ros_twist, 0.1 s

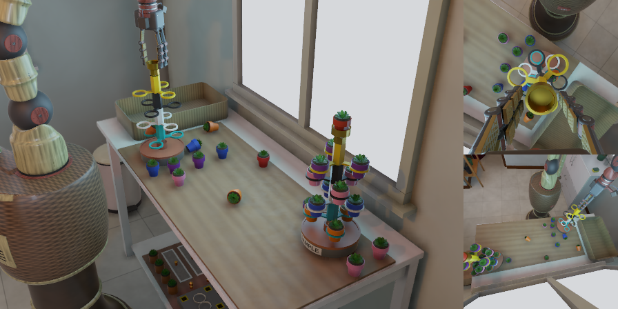R 498 -60 404, 0 0 -100, -21 98 0, 61. Base. Camera -667 -1322 992, 68 53 -50, 61 -79 -2

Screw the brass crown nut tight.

twist: {linear: {x: 0.006, y: 0.003, z: 0.009}, angular: {x: 0.00, y: 0.00, z: 1.92}}
gripper: {position: 0.061}
cmd_vel: {linear: {x: 0.000, y: 0.000}, angular: {z: 0.00}}
